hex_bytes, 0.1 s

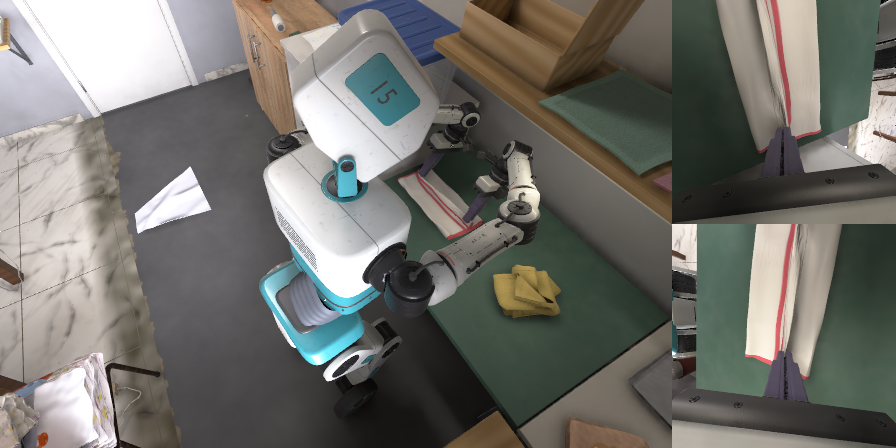R 397 985 722, -34 92 -18, 81 38 44, 2. L 280 985 932, -40 91 -6, -81 -39 -44, 2. Base. Camera 1452, -3 81 58, 100 4 0

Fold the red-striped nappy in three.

7FF8097F080A80A7FCE717F87F97EE800800800E83800800800
